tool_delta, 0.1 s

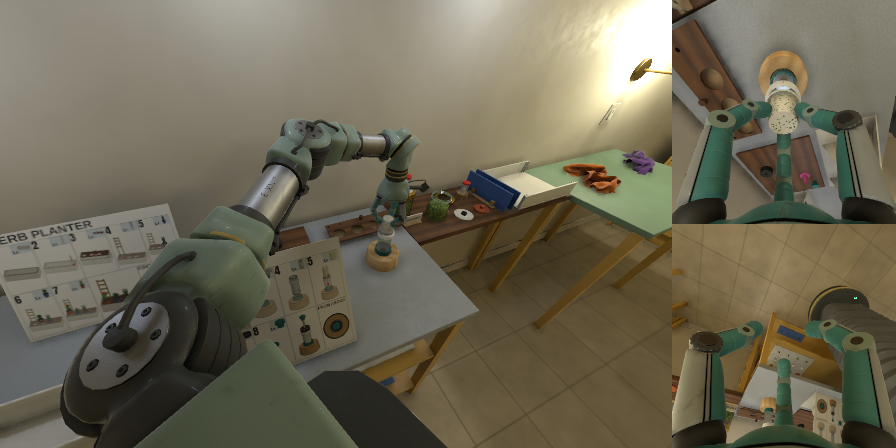R 613 373 40, 0 100 0, -96 0 -29, 55, tips 0 -36 147, 31 18 147, -31 18 147. L 166 477 588, 1 100 0, 53 -1 -85, 32, tips 0 22 147, 21 -12 146, -21 -13 146. Base. Head 44 40. Camera 672, 0 65 76, 100 0 0

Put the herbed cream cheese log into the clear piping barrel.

R500500500500500500499t500500500i500500500m500500500 L500501515500500500485t500491497i490506496m511507495
